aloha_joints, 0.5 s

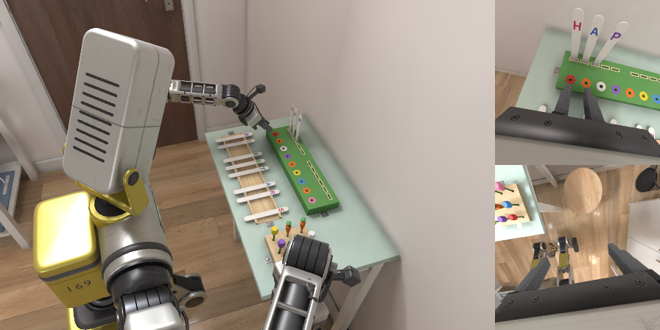R joints -11 114 34 128 122 -91 48, 298 -286 261, 0 0 -100, 0 -100 0, 110. L joints 70 73 -78 93 68 -45 24, 560 414 97, 65 -4 -76, -6 -100 0, 23. Torso joints 352. Base. Camera 114 -502 947, 26 64 -72, 93 -37 1
[1.225, 1.275, -1.369, 1.629, 1.194, -0.786, 0.415, 0.21, -0.200, 1.997, 0.600, 2.230, 2.128, -1.591, 0.838, 1.00, 0.352, 0.000, 0.000, 0.000]

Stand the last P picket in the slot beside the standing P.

[1.362, 1.157, -1.395, 1.328, 1.473, -1.340, 0.097, 0.21, -0.199, 1.998, 0.601, 2.228, 2.130, -1.593, 0.837, 1.00, 0.352, 0.000, 0.000, 0.000]
